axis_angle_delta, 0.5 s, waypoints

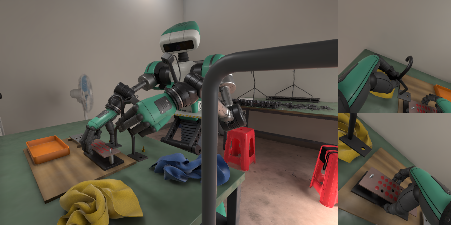R 651 32 48, 9 -2 -100, 99 -14 9, 61, tips 15 8 125, 24 84 125, 6 84 125, -10 40 66, -21 39 60. L 688 219 169, 27 -81 -52, -95 -32 1, 0, tips 14 -40 124, 24 -48 125, 6 -48 125, -10 -43 56, -22 -42 51. Base. Camera 948 573 286, -77 -60 -21, -61 79 -4

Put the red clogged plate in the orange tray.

right position: 0.0 0.0 -0.6; gripper: 5.2; thumb: 0.0 0.3 0.0; index: 0.0 -0.5 0.0; middle: 0.0 -0.5 0.0; ring: 0.0 0.0 0.0; little: 0.0 -0.1 0.0
left position: 0.0 0.0 0.1; thumb: 0.2 -1.3 -0.5; index: -0.2 0.5 -0.2; middle: -0.1 0.5 -0.3; ring: 0.0 0.0 0.0; little: 0.1 0.0 0.1
base: 0.0 0.0 0.0
